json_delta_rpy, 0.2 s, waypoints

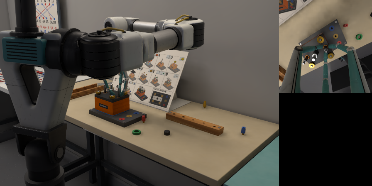R 498 -23 112, -2 -3 -100, -99 -16 2, 24, tips 0 -18 199, 16 10 199, -16 9 199. Base. Camera -668 -609 532, 88 36 -31, 38 -92 -1

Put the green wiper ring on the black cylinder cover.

{"arm": {"position": {"x": -2.5, "y": -20.8, "z": 27.9}, "rotation": {"roll": 0.1, "pitch": 0.1, "yaw": 5.0}, "grip": 0.16, "thumb": {"thumb_x": 0.0, "thumb_y": -4.0, "thumb_z": 1.0}, "index": {"index_x": 3.0, "index_y": 1.0, "index_z": 0.0}, "middle": {"middle_x": -3.0, "middle_y": 2.0, "middle_z": 0.0}}, "base": {"forward": -0.1, "left": 0.0, "turn_left": 0.0}}
